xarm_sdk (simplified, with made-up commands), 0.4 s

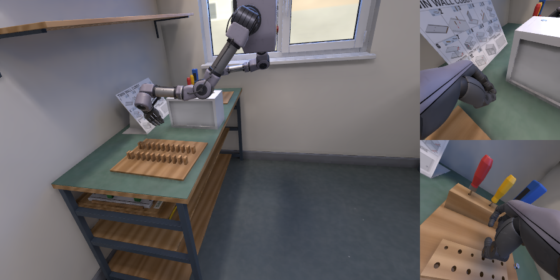R 465 -466 891, 19 1 -98, 96 -20 19, 13, tips 16 26 109, 23 66 109, 5 44 75, -11 40 66, -27 37 60. L 555 220 902, -37 -34 -87, -77 63 9, 0, tips 15 -41 124, 21 -51 126, 5 -50 125, -11 -51 122, -29 -52 110. Base. Camera -121 1349 1417, 29 -83 -47, -96 -27 -11
right.set_servo_cartesian([465.5, -465.9, 891.0, 169.2, -2.9, 78.9])
right.set_gripper_position(118)
right.move_thumb(15.5, 26.4, 108.6)
right.move_index(22.6, 66.0, 109.5)
right.move_middle(5.0, 43.5, 74.6)
right.move_ring(-11.3, 40.0, 65.8)
right.move_little(-27.0, 37.3, 59.9)
left.set_servo_cartesian([555.0, 219.9, 902.2, 174.1, -29.5, -126.1])
left.set_gripper_position(0)
left.move_thumb(14.7, -41.2, 123.7)
left.move_index(20.8, -51.5, 125.5)
left.move_middle(5.0, -50.0, 125.1)
left.move_ring(-11.1, -51.0, 121.6)
left.move_little(-29.1, -51.9, 109.7)
base.move(0.0, 0.0, 0.0)

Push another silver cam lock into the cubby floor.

right.set_servo_cartesian([453.4, -525.2, 877.0, 174.8, -2.1, 62.0])
right.set_gripper_position(115)
right.move_thumb(15.6, 27.3, 108.5)
right.move_index(22.6, 66.2, 108.8)
right.move_middle(5.0, 43.6, 74.7)
right.move_ring(-11.3, 40.8, 66.2)
right.move_little(-27.0, 37.3, 60.0)
left.set_servo_cartesian([555.1, 219.9, 902.3, 174.1, -29.5, -126.1])
left.move_thumb(15.5, -44.4, 123.2)
left.move_index(20.7, -48.3, 124.6)
left.move_middle(5.0, -48.7, 124.2)
left.move_ring(-11.6, -51.6, 121.6)
left.move_little(-29.3, -52.3, 109.7)
base.move(0.1, 0.1, 0.0)
